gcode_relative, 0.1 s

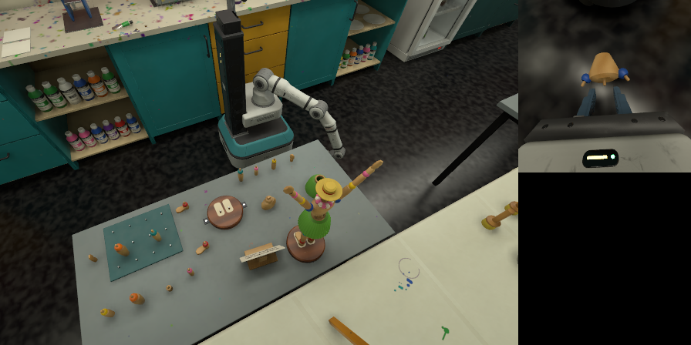R 353 -378 55, -43 42 -80, 69 72 1, 32. Base. Camera -549 -1325 1662, 23 52 -82, 92 -39 1

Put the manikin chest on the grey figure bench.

G91 G1 X-1.6 Y2.4 Z-3.7 A-0.4 B-0.2 C0.0 S24.2
